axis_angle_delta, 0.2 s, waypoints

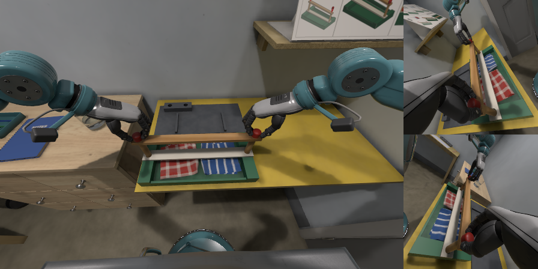R 431 -178 163, -2 0 -100, 41 91 -1, 19, tips 15 30 124, 21 63 125, 5 64 125. L 430 181 163, 1 4 -100, -41 91 4, 20, tips 14 -29 124, 22 -64 125, 5 -65 126. Base. Head -2 52. Camera 184 -3 478, 62 -2 -79, -4 -100 0

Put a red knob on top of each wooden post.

right position: 0.0 0.0 0.0; rotation: 0.88 -0.47 -0.03 0.1; gripper: 0.4; thumb: 0.0 0.6 -0.2; index: 0.0 -0.4 -0.1; middle: 0.0 -0.3 -0.1
left position: 0.0 0.0 0.0; gripper: 0.5; thumb: 0.0 -0.3 -0.2; index: 0.0 0.1 0.0; middle: -0.1 0.4 -0.1
head: 0.0 -0.1
